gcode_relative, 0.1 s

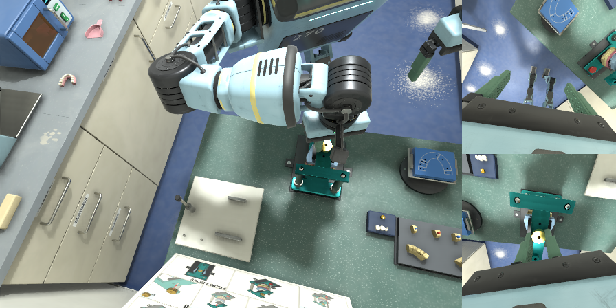R 489 -154 145, 0 0 -100, -13 -99 0, 24. L 420 112 214, 0 0 -100, 0 -100 0, 110. Base. Camera 725 -340 733, -43 -4 -90, 24 96 -15

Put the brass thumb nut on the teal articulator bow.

T1 G91 G1 X0.1 Y0.0 Z-1.7 A0.0 B0.0 C0.0 S18.5
